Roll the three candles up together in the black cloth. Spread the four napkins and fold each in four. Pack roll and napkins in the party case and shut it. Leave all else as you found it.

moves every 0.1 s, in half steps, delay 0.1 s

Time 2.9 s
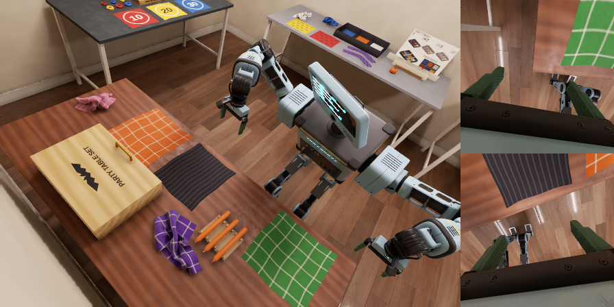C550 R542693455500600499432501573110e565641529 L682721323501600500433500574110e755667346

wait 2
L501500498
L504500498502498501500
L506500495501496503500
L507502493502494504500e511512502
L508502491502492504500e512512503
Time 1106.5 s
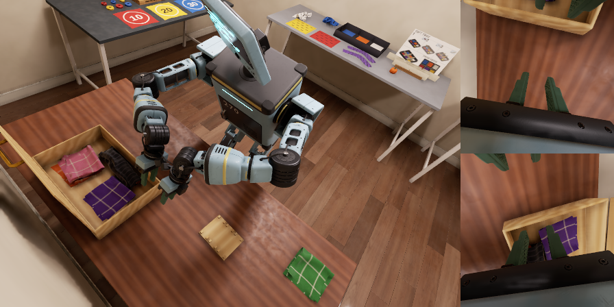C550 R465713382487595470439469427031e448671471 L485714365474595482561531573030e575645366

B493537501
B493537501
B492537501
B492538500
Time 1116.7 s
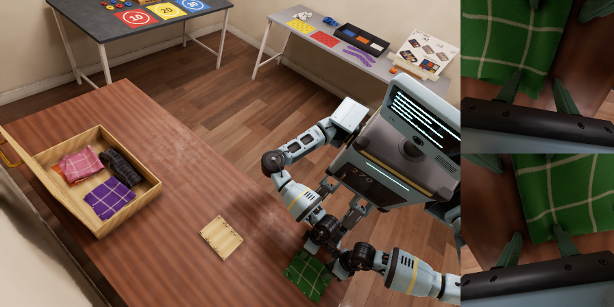C550 R631748337502599489435493424053e585693407 L650750320489599500564507576054e718661287

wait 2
R500500500502500501497 L499500497500500500497
R499500497 L499500497501500498497
R498500496499500502497 L497500498503500499497
R495500497499500502497 L497500498502500501497
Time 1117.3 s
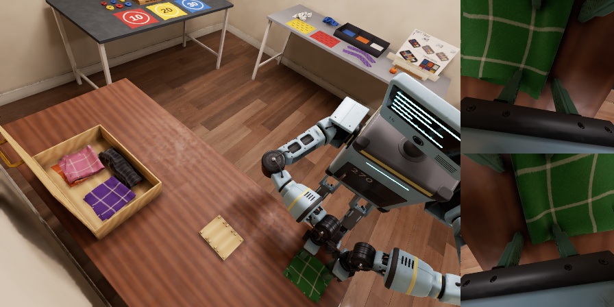C550 R631748337502599490435493424050e585693406 L650750320489599500564507576051e718661287

R497500498500500500500 L498500496
R498500496500500500497 L498500496500500500497
R498500496
R497500498500500500497 L497500498498500499497
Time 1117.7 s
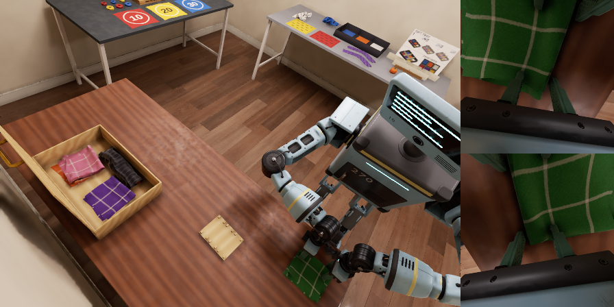C550 R631748336502599489436493424044e585693406 L650750319489599501564506576045e718661287

R497500498 L497500498
R497500498500500500497 L497500498500500500497
R498500496 L498500496
R498500496500500500497 L498500496500500500497
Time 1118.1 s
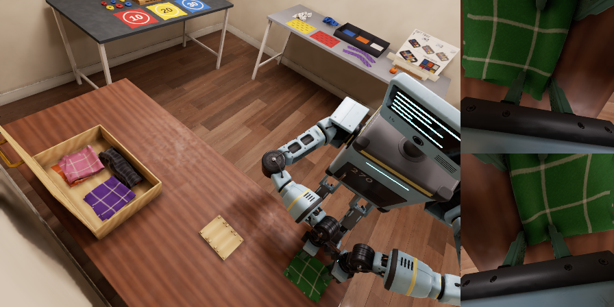C550 R630748336501599489436493424038e585693406 L649750318489599501564506576039e718661287

R498502496 L498502496
R498504496500500500497 L497502498500500500497
R498504496 L497502498
R498504496500500500497 L497502498500500500497
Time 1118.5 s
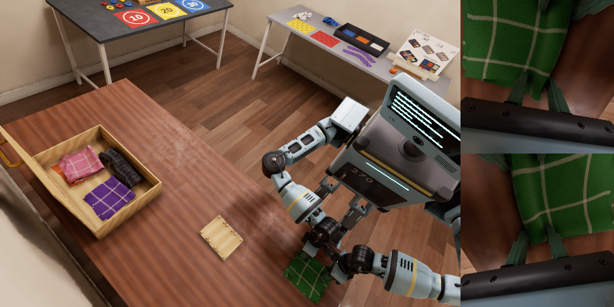C550 R629749335502599489436493424033e585693405 L649750318489599501564506576033e717662287

R496504495 L496502495
R496504495500500500497 L496502495500500500497
R495502494
R495502494497500501497 L497502498500500500497
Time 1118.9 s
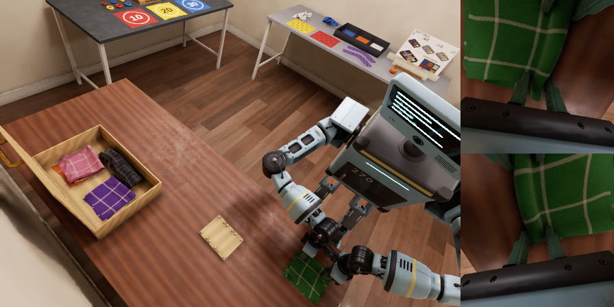C550 R629749335502599490436494424029e586692405 L648750317489599501564506576027e717662287

R496502495 L496502495
R496504495500500500497 L498502496500500500497
R496504495 L498502496
R496502495499500502497 L498502496500500500497
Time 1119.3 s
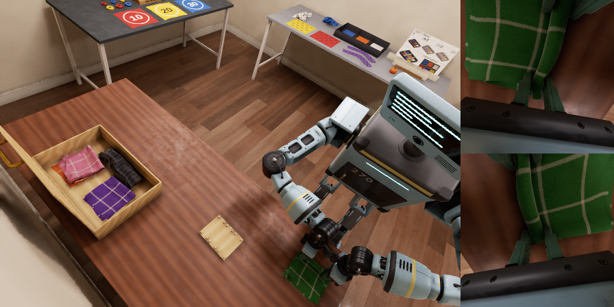C550 R628749334502599490436494424024e586692405 L647750317489599500564507576021e717662287

R496502495 L497502498
R498502499500500500497 L497502498500500500497
hold
R500502500500500500497 L501502498500500500497
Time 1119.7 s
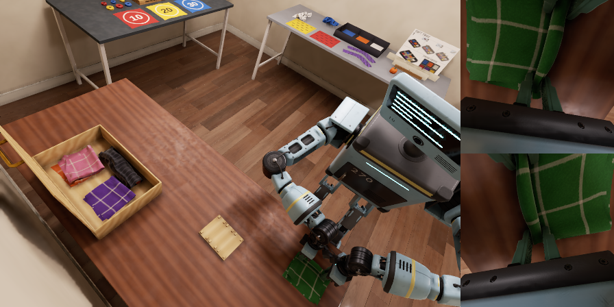C550 R628749333502599490436493424019e586692405 L647750316489599500564507576017e717662287

hold
R500502500500500500497 L500502500500500500497
R500502500500500500492 L500502500500500500493
R500502500500500500493 L500502500500500500493
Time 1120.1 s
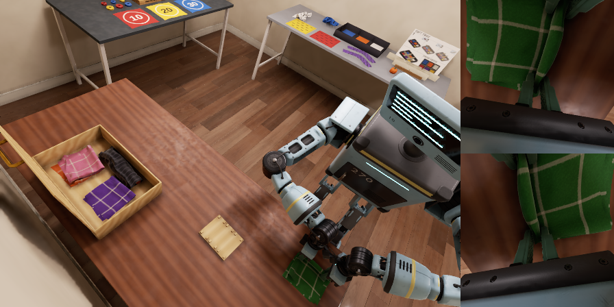C550 R628749333502599489436493424010e586692405 L647750316489599500564507576008e717662287

R500502500500500500495
hold
hold
hold
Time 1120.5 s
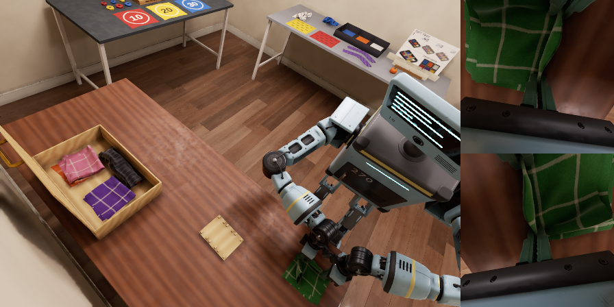C550 R628749333501599489436493424003e586692405 L647750316489599500564507576004e717662287

hold
hold
hold
hold
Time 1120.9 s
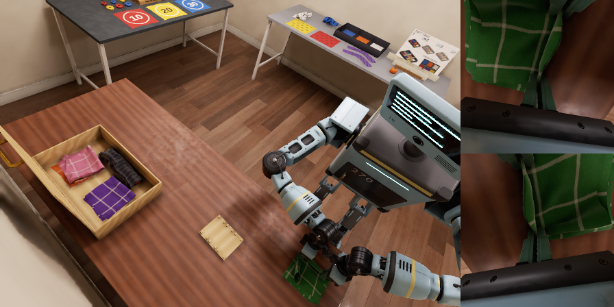C550 R628749333501599489436493424003e586692405 L647750316489599500564507576004e717662287

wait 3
R498500499 L499498497
R498496499 L499494497
R497490498497500501500 L499488494499500502500
R497482498 L499484494498502503500
R495478497496500502500 L499478494496502502500
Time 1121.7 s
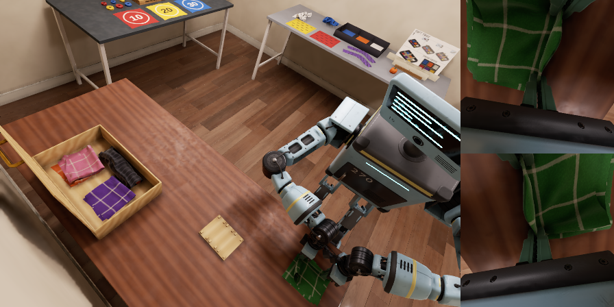C550 R628747333501599488436492424003e585691405 L647748315488599500564508576004e718661287

R493476496 L497476493496500502500
R492474494498500503500 L496474492496500502500
R490474493498500503500 L494474491496500502500
R490474490496500502500 L494474491496500502500
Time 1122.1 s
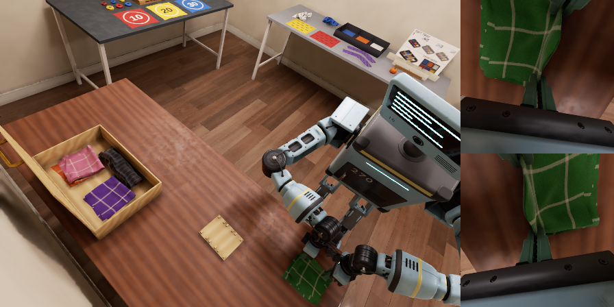C550 R626742331500599486436489424003e584689404 L646743314486599497565511575004e718658287

R490476490496500502500 L494474491498500503500
R490476490497500505500 L493474488497500505500
R490474490497500505500 L493476488495500504500e502480501
R490474490497500505500 L493476488
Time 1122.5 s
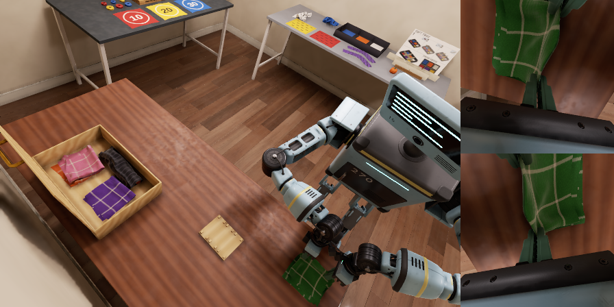C550 R625736329498598483436485424003e584686404 L644738312483598495564515575004e719654287

R488476492498500503500 L492476490496500502500
R490476490498500503500 L493476488496498502500
R490476490498500503500 L493474488496498502500
R490478490498500503500 L493476488496500502500
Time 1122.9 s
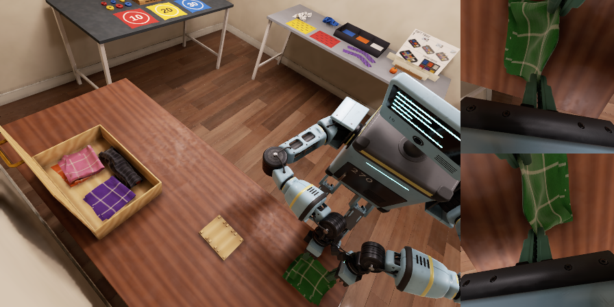C550 R623732327496598481437483425003e583684403 L643733311482598493564517575004e720652287

R491482492496500502500 L494482491496500502500
R493486496 L496488492
R495492497499502502500 L498492496499500502500
L499496497
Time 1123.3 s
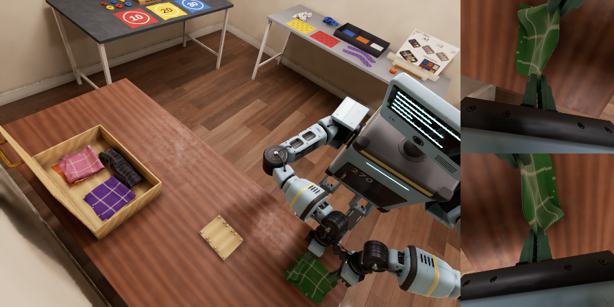C550 R622728326495597478437480425003e583682403 L641729309480598491563520575004e720650287

hold
R499500502
hold
L499498497
R496496499 L498494496
R493490496499500502500 L496490492497500501500
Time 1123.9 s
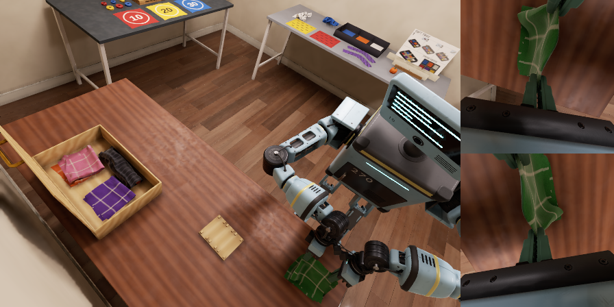C550 R621727325494597478437479425003e583682402 L641728309479597491563520575004e720650287

R490482490498500503500 L492482490496500502500
R487474487497500505500 L488474485496500502500
R484466482497500505500 L485466480495498504500e497480505
R481462478497500505500 L480462479493498503500e496474507
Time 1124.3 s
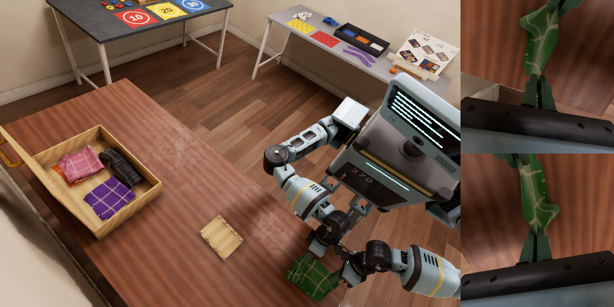C550 R620723323492597476437477426003e583680402 L639725307478597489563523574004e721648287

R480458477496500507500 L480460479493500503500
R481458478494500505500 L481460478494500505500
R481458478494500505500 L480458477494500505500
R481458478496500507500 L480458477495500504500
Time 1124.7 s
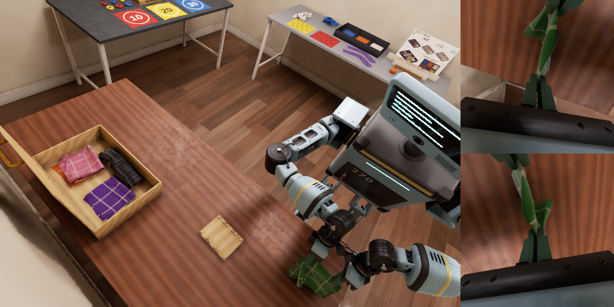C550 R615714318488595473438471427003e583674399 L635715301475595484562529573004e720643288

R480458477497500505500e502470489 L480458479495500504500
R482458476495500504500e501470491 L480458479495500504500
R481458478495500504500 L482458480495500504500
R483458479495500504500 L482458480495500504500e494480508
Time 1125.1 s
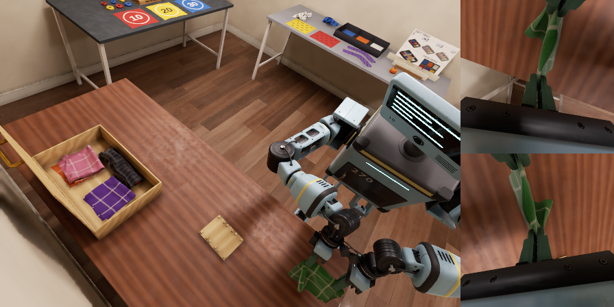C550 R611705313485594469439467428003e584668397 L630706296472594480561533572004e719640289

R481456478495500504500 L481456478495500504500e494480508
R483460479495500504500 L483460479495500504500e497480508
R481458478495500504500 L483460479495500504500e494482508
R483460479495500504500 L482460480495500504500
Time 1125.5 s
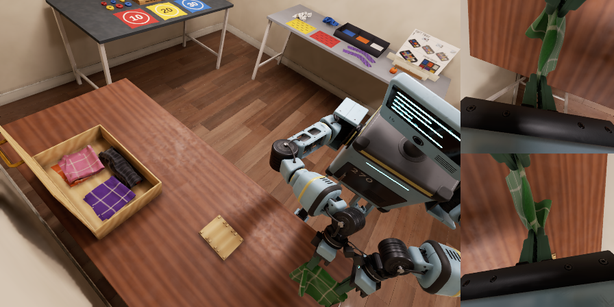C550 R607696309483592466440463429003e585663395 L626697292470592477560537571004e718635291

R484464482 L484464482
R487470484498500503500 L487468484498500503500
R491478489498500503500 L491476489498500503500
R495484494 L495486494
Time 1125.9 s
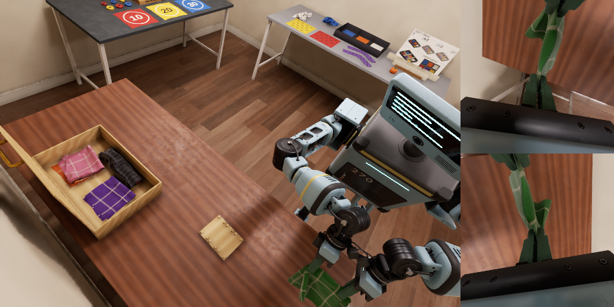C550 R604689305481592464441460430003e586660393 L624691289468592475559540570004e718634292

R497494498 L497494498
hold
hold
R501500498
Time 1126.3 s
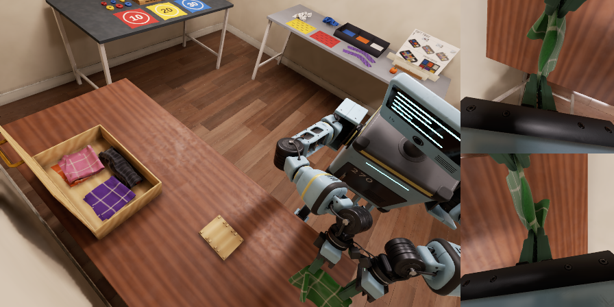C550 R604687304480591464441459430003e587659393 L623689288467591475559541570004e717634292

hold
R500500500
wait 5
B500499500
B500498500
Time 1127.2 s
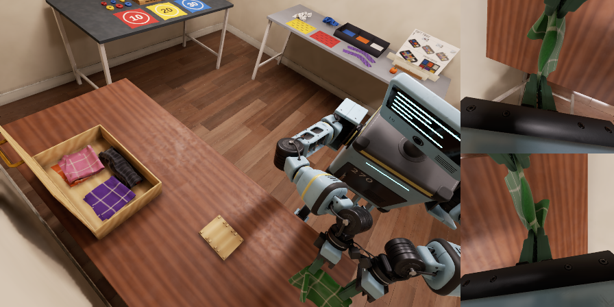C550 R604687304480591464441459430003e587659393 L623689288467591475559541570004e717634292

B501496500
B502494500
B502491500
B502490500
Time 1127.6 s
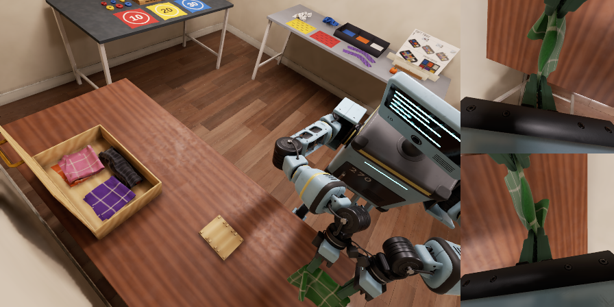C550 R601687305480591464441459430003e584659394 L620689289467591475559541570004e715634294

B502489500
B502487500
B503485500
B503483500
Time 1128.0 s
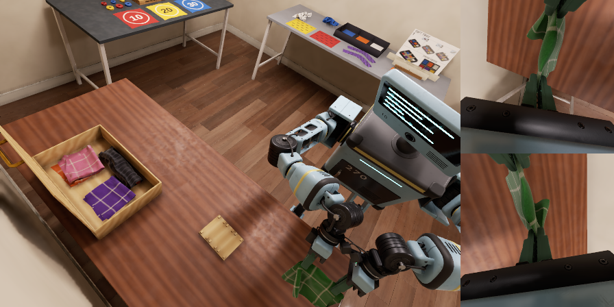C550 R596687308480591464441459430003e579659397 L616689292467591475559541570004e710634296

B504481500
B504480500
B504479500
B504477499
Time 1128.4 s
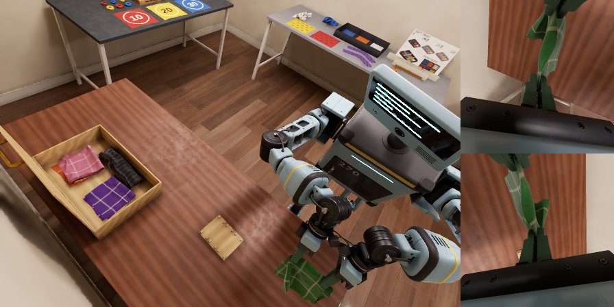C550 R590687312480591464441459430003e574659400 L609689295467591475559541570004e704634299

B505476499
B505474500
B506473500
B506471500
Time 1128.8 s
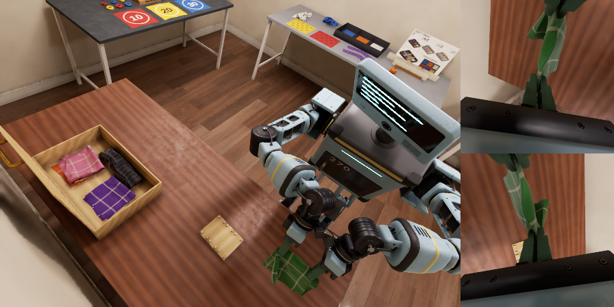C550 R580687317480591464441459430003e564659405 L599689301467591475559541570004e695634305

B506470500
B506469500
B506468500
B506467500
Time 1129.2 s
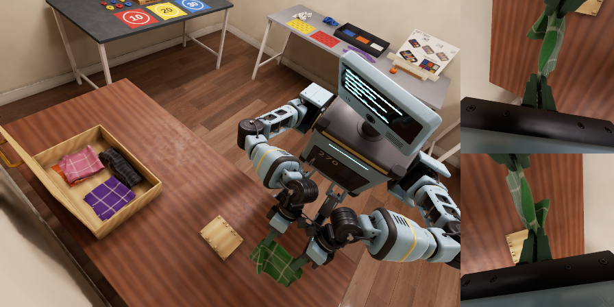C550 R568687323480591464441459430003e553659411 L587689307467591475559541570004e683634311

B507466500
B507464499
B507463499
B507463500
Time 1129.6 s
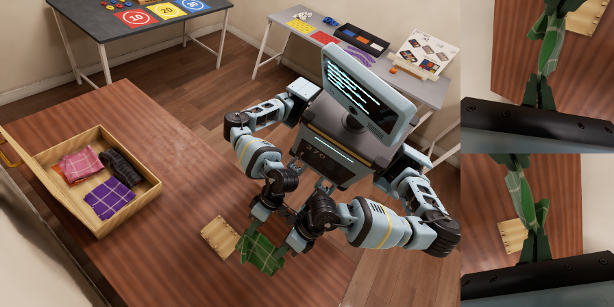C550 R554687331480591464441459430003e539659419 L573689314467591475559541570004e670634318

B508462500
L501500498 B508462500
B508461500
B508461500
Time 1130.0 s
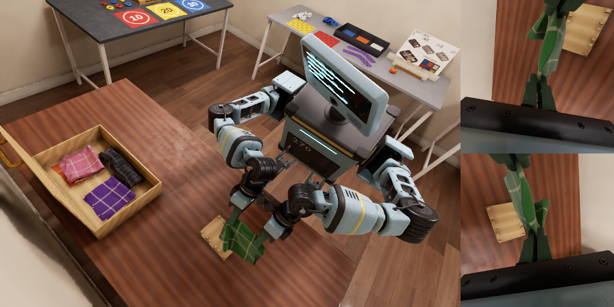C550 R539687339480591464441459430003e524659427 L558689322467591475559541570004e655634326

B508460499
B507460499
B508459500
B508459500
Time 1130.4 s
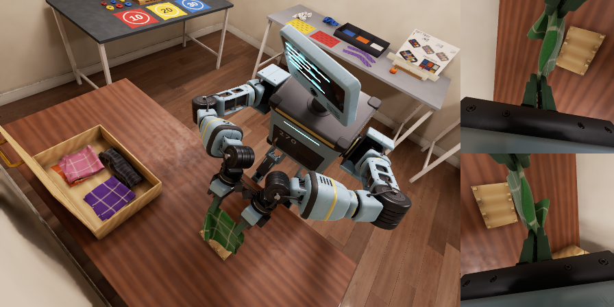C550 R521687349480591464441459430003e505659438 L541689332467591475559541569004e635634337

B508459500
B508460500
B508459500
B508459499
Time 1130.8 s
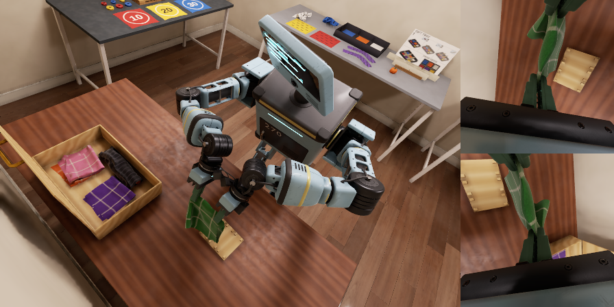C550 R505687358480591464441459430003e489659447 L525689341467591475559541570004e619634345

B508460499
B508460500
B508460500
B508460500
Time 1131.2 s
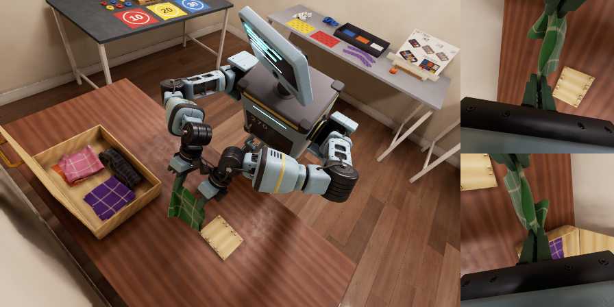C550 R492687365480591464441459430003e477659453 L511689349467591475559541569004e607634352

B508461500
B508461500
B507462500
B507463499
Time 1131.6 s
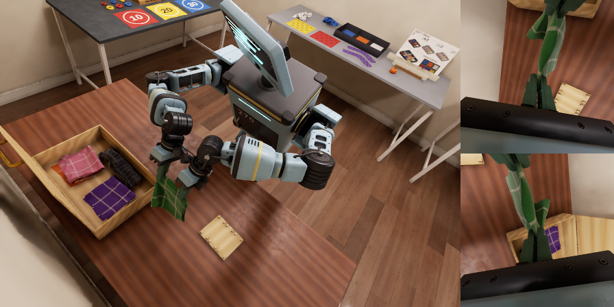C550 R476687374480591464441459430003e462659462 L495689357467591475559541569004e592634360

B507464499
B507465500
B507465500
B507467500
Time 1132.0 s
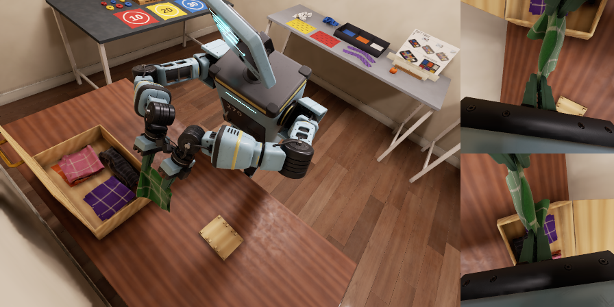C550 R462687382480591464441459430003e447659470 L481689365467591475560541569004e577634368

B506468500
B506469500
B506470500
B506471500
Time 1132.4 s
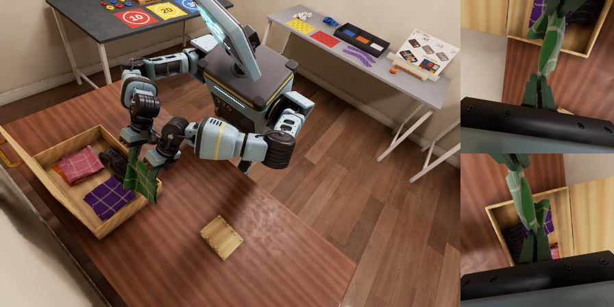C550 R450687388480591464441459430003e435659477 L469689372467591475560541569004e565634375

B505472500
B505474499
B505475499
B505477500
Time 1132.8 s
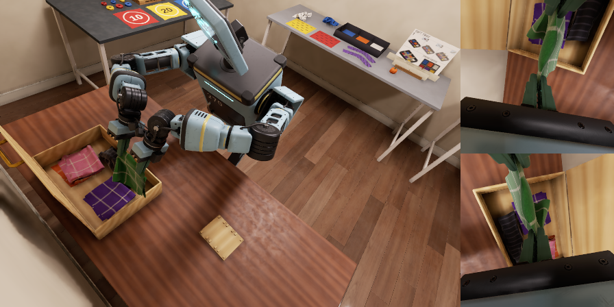C550 R439687394480591464441459430003e424659483 L458689378467591475560541569004e554634381

B504479500
B504480500
B504481500
B503483500
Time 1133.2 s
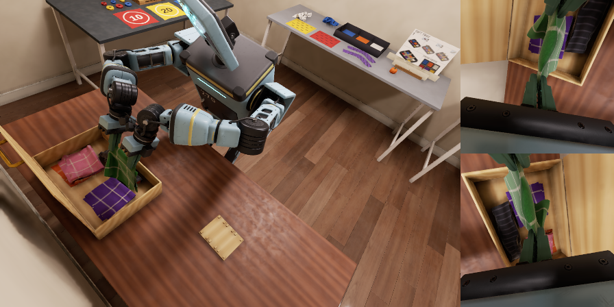C550 R430687399480591464441459430003e414659488 L449689383467591475560541569004e543634387

B503485500
B503487500
B502488500
B502490500
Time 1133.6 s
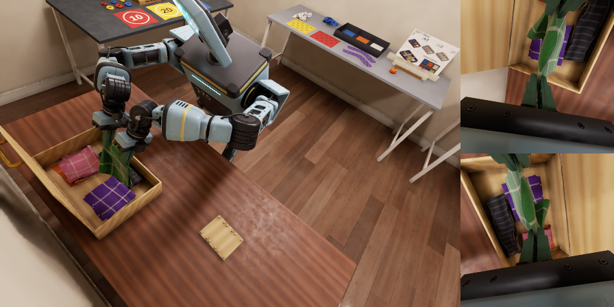C550 R424687402480591464441459430003e408659491 L443689386467591475560541569004e538634390

B501492500
B501494500
B501495500
hold
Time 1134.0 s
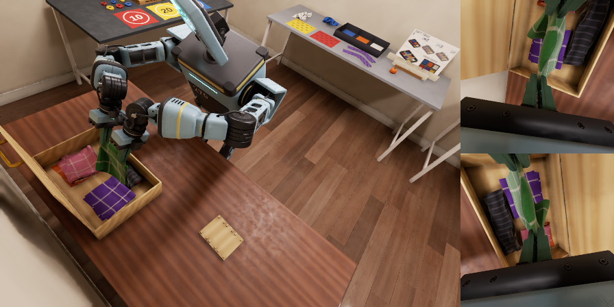C550 R422687404480591464441459430003e406659493 L441689387467591475560541569004e536634391

hold
hold
hold
hold
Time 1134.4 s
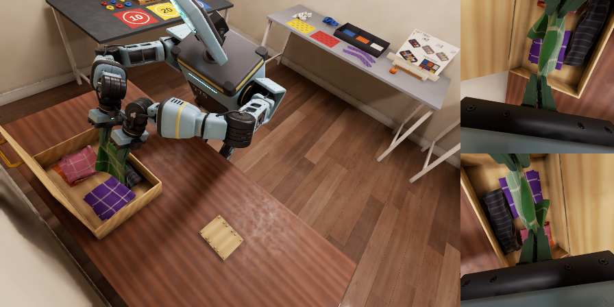C550 R422687404480591464441459430003e406659493 L441689387467591475560541569004e535634391

hold
hold
hold
R498502496 L498502496
R496504492499500502500 L496504492499500502500
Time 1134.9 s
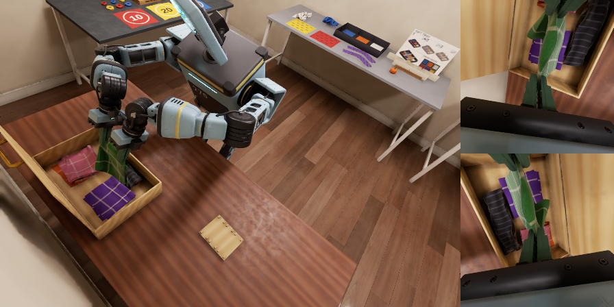C550 R422687404480591464441459430003e406659493 L441689387467591475560541569004e535634391

R490508486 L490508486
R486510481496500502500 L488510482496500502500
R482512476495500504500 L482512476495500504500
R480514472495500504500 L480514472497498505500
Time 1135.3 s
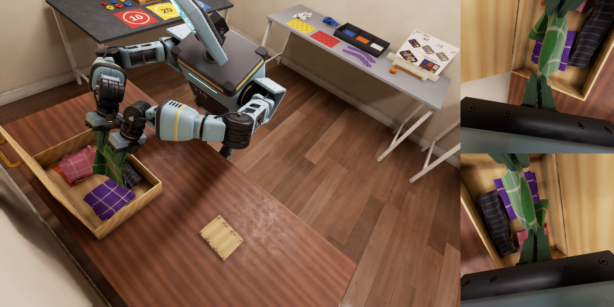C550 R419689400478590462442457431003e407660491 L438691383465590473559543568004e534636391

R480514469495498504500 L480516469497498505500
R480514469495498504500 L481516470495500504500
R479516471495500504500 L480516472495500504500
R479518471495500504500 L480516472495500504500
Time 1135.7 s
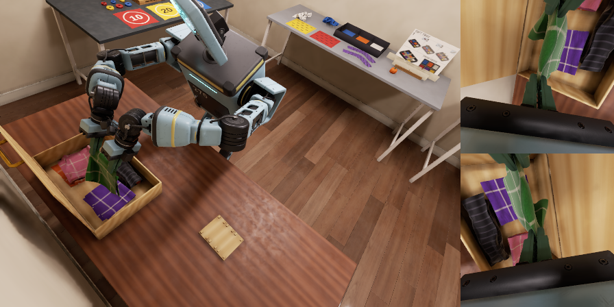C550 R414693393476588459443453432003e409662489 L434694377463588470557547567004e531640391

R479520474495500504500 L479518474494500505500e488510504
R478520475494500505500 L479522474494500505500
R480522477494500505500 L480522477495500504500
R481522478495500504500 L480524477495500504500
